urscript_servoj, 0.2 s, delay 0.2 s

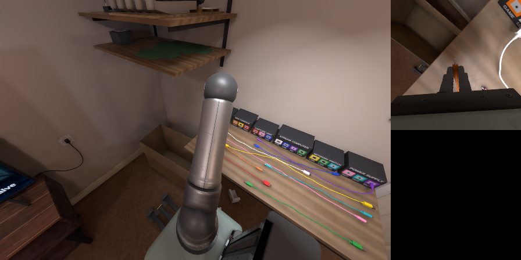R joints 67 37 6 94 1 40 -22, 319 -522 70, 13 -11 -98, -67 -75 -1, 10. Torso joints 528. Base. Camera -17 85 683, 44 -56 -70, -79 -61 0
servoj([1.1777, 0.6521, 0.1015, 1.6390, 0.0103, 0.6923, -0.3809])
rq_move(233)
set_torso([0.528])
set_base([0.000, 0.000, 0.0000])

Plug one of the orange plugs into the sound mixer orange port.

servoj([1.0369, 0.7949, -0.1276, 1.3759, 0.0778, 0.7995, 0.1491])
rq_move(255)
